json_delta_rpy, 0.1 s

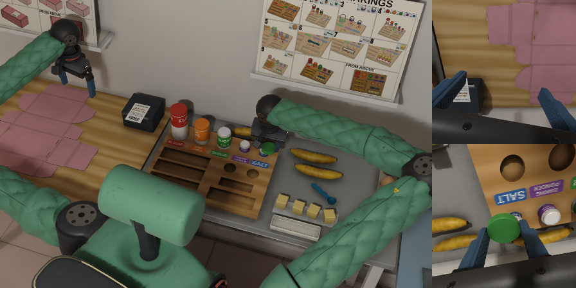R 691 11 108, 20 4 -98, -24 97 0, 46. L 480 617 243, 0 0 -100, 0 100 0, 110. Camera -393 -442 1359, 58 35 -73, 52 -85 1

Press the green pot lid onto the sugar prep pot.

{"right": {"position": {"x": -0.9, "y": 22.7, "z": 4.2}, "grip": 0.33}, "left": {"position": {"x": -0.1, "y": 0.1, "z": 0.0}}}
